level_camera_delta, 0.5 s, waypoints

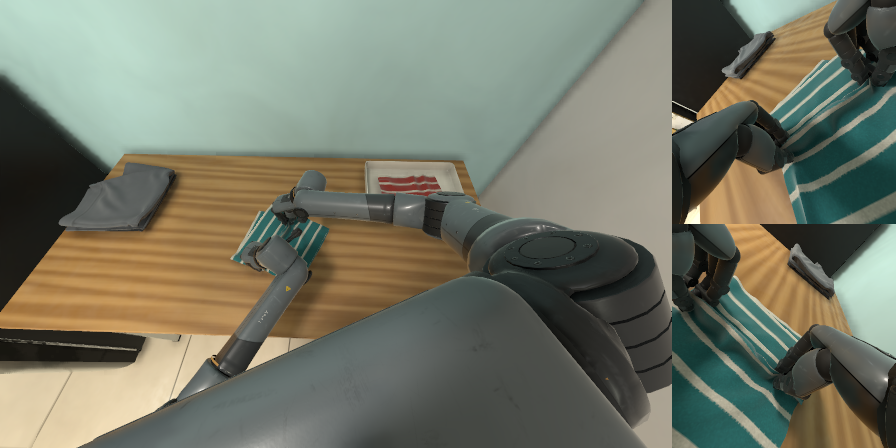R -173 669 432, 0 100 0, -97 0 24, 0, tips 16 35 124, 24 50 125, 6 51 125, -13 48 121. L -226 669 279, 0 100 0, 89 0 -45, 0, tips 16 -38 123, 24 -55 125, 6 -54 124, -13 -48 121. Base. Head -22 58. Camera 1487, 0 85 53, 100 0 0

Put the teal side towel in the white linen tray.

R501493500t506543477i498474486m500488493r500501501 L499493500500500500500t507460478i498523488m500512493r500501500 B500500500 E501500
